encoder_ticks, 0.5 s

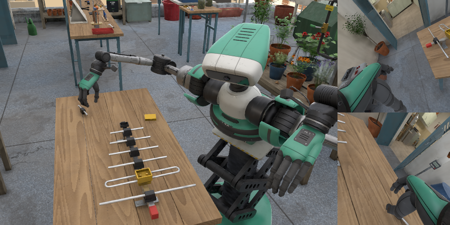R joints 119 96 -82 92 98 -71 -13, 512 -534 101, 0 1 -100, 99 15 0, 37, tips 15 21 124, 24 73 126, 7 73 126, -10 40 66, -21 39 59. L joints 150 87 -84 111 94 -100 24, 451 390 263, 0 0 -100, -100 0 0, 96, tips 15 12 123, 21 -106 124, 4 -106 125, -13 -107 122, -28 -104 102. Torso joints 101. Base. Camera 1040 599 758, -58 -64 -51, -75 66 3
3400,3144,1110,3098,3166,1241,1900,37,15,21,124,24,73,126,7,73,126,-10,40,66,-21,39,59,3760,3037,1096,3308,3117,914,2324,96,15,12,123,21,-106,124,4,-106,125,-13,-107,122,-28,-104,102,101,0,0,2048

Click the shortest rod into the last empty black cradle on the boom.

3396,3115,1077,2934,3111,1286,1916,37,15,21,124,24,73,126,7,73,126,-10,40,66,-21,39,60,3760,3037,1096,3308,3117,914,2323,96,15,12,123,21,-106,124,4,-106,125,-13,-107,122,-28,-104,102,101,0,0,2048
